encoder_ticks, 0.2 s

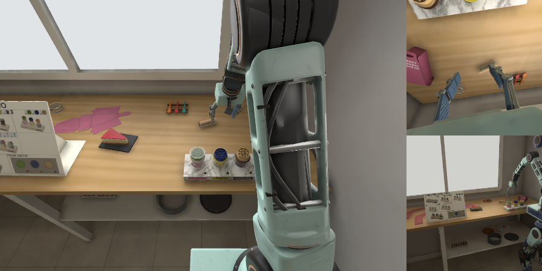R joints -19 30 -19 103 21 31 -21, 605 50 999, 32 5 -95, -14 99 0, 82. Torso joints 400. Base. Camera -1 135 1535, 67 0 -74, 0 -100 0
1834,2392,1835,3220,2292,2400,1811,82,400,0,0,2048

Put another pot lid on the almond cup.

1878,2456,1834,3115,2304,2432,1815,82,400,0,0,2048
